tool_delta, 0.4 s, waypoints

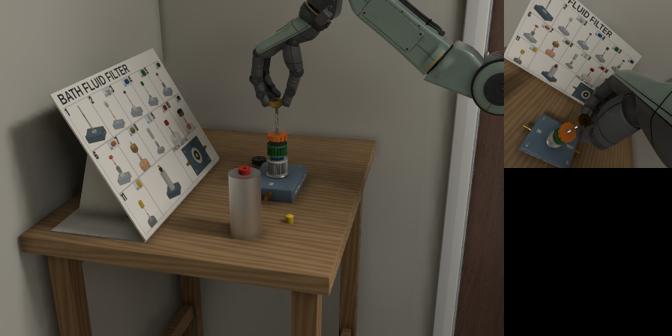R 43 323 1195, 0 100 0, -94 0 34, 18, tips 20 38 149, 27 78 151, 5 72 149, -16 69 145. Base. Camera 522, -1 37 93, 100 2 0

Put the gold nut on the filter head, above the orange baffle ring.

R500500532500500500486t503514496i499486496m500499499 B500500500
